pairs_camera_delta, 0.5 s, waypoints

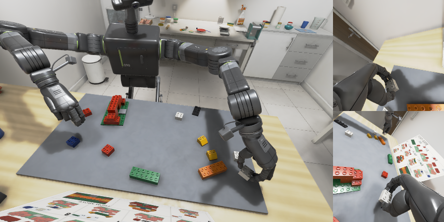R -330 29 568, -6 74 67, 77 46 -44, 27, tips 15 25 124, 24 67 125, 6 67 126, -10 42 56, -22 41 51. L 255 188 486, -5 73 68, -66 -53 53, 27, tips 14 -25 124, 23 -67 125, 6 -67 125, -10 -43 56, -22 -42 51. Base. Camera 525, 5 -74 -68

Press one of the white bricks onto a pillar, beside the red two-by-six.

R: position x=+82 y=-36 z=+42 rotation rx=+2.2 ry=-23.7 rz=-22.1 grip=-15 thumb thumb_x=+0 thumb_y=+12 thumb_z=-3 index index_x=-1 index_y=-5 index_z=-1 middle middle_x=+0 middle_y=-6 middle_z=-2 ring ring_x=-1 ring_y=+1 ring_z=-1 little little_x=+0 little_y=+0 little_z=+0 | L: position x=+0 y=+0 z=+0 rotation rx=-0.1 ry=+0.1 rz=+0.6 grip=-16 thumb thumb_x=+0 thumb_y=-9 thumb_z=-2 index index_x=+0 index_y=+4 index_z=-1 middle middle_x=+0 middle_y=+4 middle_z=-1 ring ring_x=+0 ring_y=+1 ring_z=+1 little little_x=+1 little_y=+1 little_z=+1 | base forward=+0 left=+0 turn_left=+0.0
